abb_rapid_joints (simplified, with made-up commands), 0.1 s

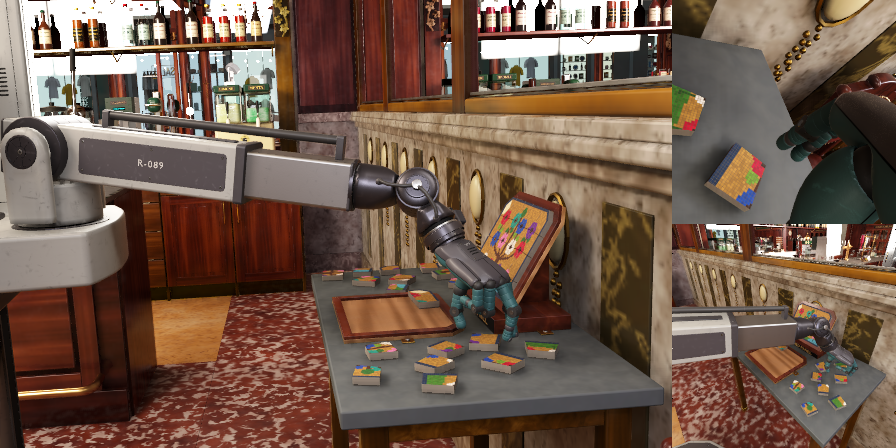R joints 21 82 152 -24 -52 43, 711 -304 70, 0 1 -100, 59 -81 -1, 71, tips 15 4 122, 24 90 123, 6 90 123, -9 31 78, -18 32 70. Torso joints 597. Base. Camera 319 -1303 410, 16 97 -16, 98 -17 -4
MoveAbsJ [21.1,81.8,151.9,-23.8,-52.0,42.5], v10, fine, tool0;
g_MoveTo 71.2;
Set_thumb [14.9,4.2,122.1];
Set_index [24.1,90.3,122.7];
Set_middle [6.1,90.4,123.2];
Set_ring [-8.6,31.3,78.1];
Set_little [-18.4,32.4,70.1];
Set_torso [596.9];
Set_base [0.0,0.0,0.0];

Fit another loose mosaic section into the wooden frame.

MoveAbsJ [21.3,81.7,153.3,-24.4,-51.9,42.9], v60, fine, tool0;
g_MoveTo 71.1;
Set_thumb [15.5,3.9,122.1];
Set_index [24.1,89.5,123.0];
Set_middle [6.1,90.6,123.2];
Set_ring [-8.6,31.2,77.7];
Set_little [-18.1,32.6,70.5];
Set_base [0.0,-0.2,0.0];
